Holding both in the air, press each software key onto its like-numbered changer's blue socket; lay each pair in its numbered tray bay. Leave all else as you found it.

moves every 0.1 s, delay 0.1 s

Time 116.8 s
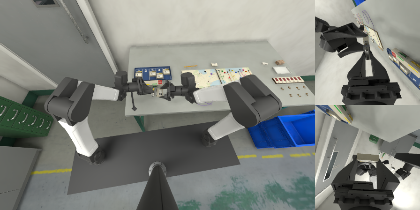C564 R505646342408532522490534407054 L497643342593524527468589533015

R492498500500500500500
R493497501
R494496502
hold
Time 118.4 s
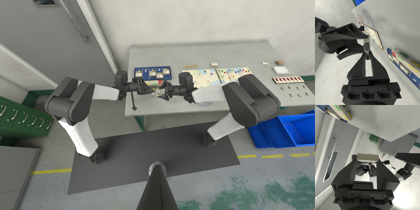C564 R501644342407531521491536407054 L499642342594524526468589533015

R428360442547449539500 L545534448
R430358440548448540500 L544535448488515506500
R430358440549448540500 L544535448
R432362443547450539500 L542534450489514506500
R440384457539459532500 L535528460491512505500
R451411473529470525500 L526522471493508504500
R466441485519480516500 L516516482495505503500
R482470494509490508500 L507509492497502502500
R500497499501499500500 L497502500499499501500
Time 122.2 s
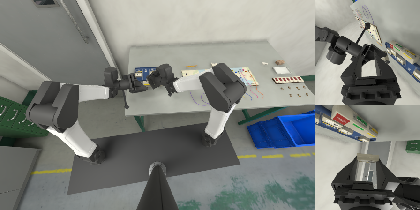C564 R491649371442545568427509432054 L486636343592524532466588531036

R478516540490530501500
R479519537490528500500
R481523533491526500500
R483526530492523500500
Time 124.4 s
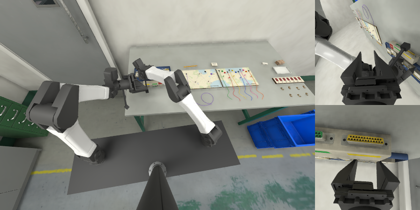C564 R478674400497566575400500496054 L486636343592524532466588531036

hold
hold
hold
R500500500500500500500
hold
hold
hold
R500500500
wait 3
R500500500500500500510
R500500500500500500506
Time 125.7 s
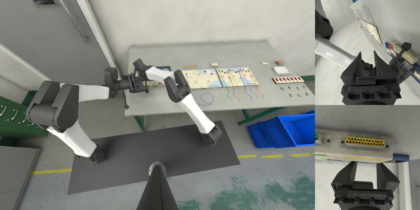C564 R478674400496565576400499496054 L486636343592524532466588531036

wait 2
R500499500
R500496499
R501492497
R500484493
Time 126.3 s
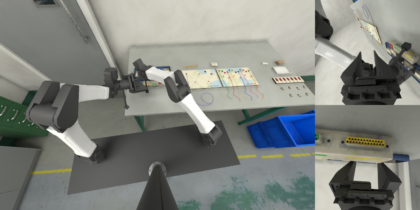C564 R478674400496565576400499496060 L486636343592524532466588531036

R500477488
R503473483500499501500
R511473479499499502503
R531476474496499501500
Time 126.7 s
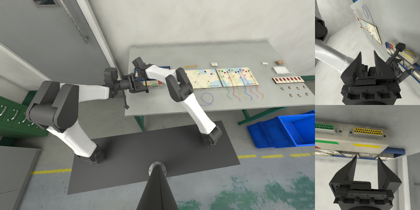C564 R479667396496566575400499495060 L486636343592524532466588531036

R546481469493498500505
R559485465491498499500
R564488464491499499505
R564490463490499498500
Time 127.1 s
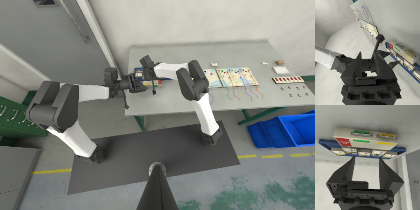C564 R491661387495570571400499494068 L486636343592524532466588531036

R564491461489498498500 L496498498
R565490460489497498500 L489498494
R567489459489497499500 L481499489500500500539
R568489458489498499500 L475500486
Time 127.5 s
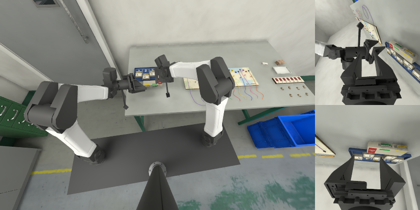C564 R516657373495579561400500492073 L484636343592524532466588531038

R566490459489498499500 L475500486
R563491460489498498500 L483499490
R559492462489498498500 L491499494
R547493470492498499500
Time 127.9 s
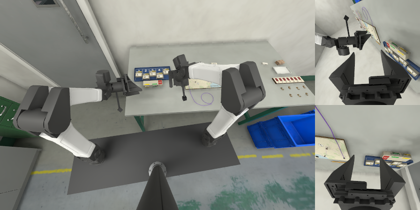C564 R539654360495586550401501490073 L477636339591524532465588531075

R533495478494499500500
R518497488
hold
hold
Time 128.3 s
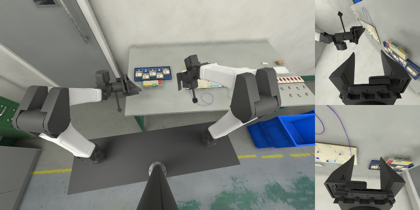C564 R549652353495589545401500489073 L477636339592524532465588531075

hold
hold
hold
hold
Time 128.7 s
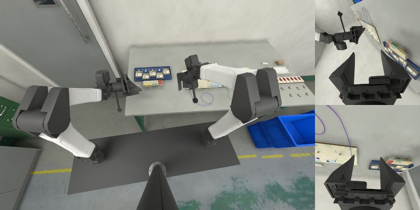C564 R549652353495589544401500489073 L477636339592524532465588531075

hold
hold
hold
hold
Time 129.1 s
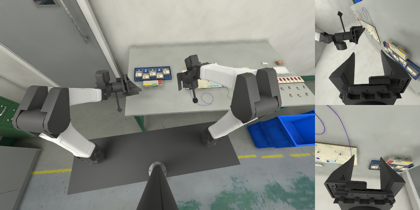C564 R549652353495589544401500489073 L477636339592524532465588531075

done
